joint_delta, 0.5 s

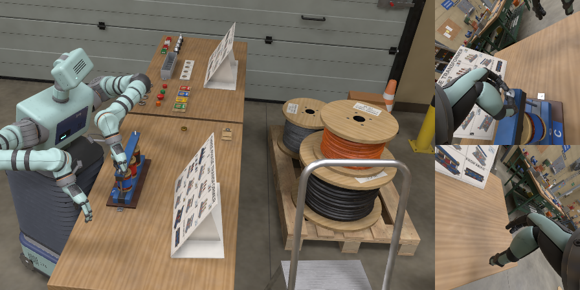R joints 126 100 -100 111 -123 78 -146, 562 -381 972, 0 0 -100, 97 -26 0, 66, tips 12 0 105, 18 79 106, 3 79 105. L joints 133 25 -86 83 106 -82 96, 536 -147 981, 0 0 -100, -94 34 0, 8, tips 14 -24 91, 15 -51 92, 6 -38 54. Torso joints 126. Base. Camera 1468 -1171 2085, -37 73 -58, 87 49 6

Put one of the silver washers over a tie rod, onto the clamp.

R500500500499500500500499t500501500i500499500m500500500 L496498498502494503502492t500497498i500504498m500500500 B500500500
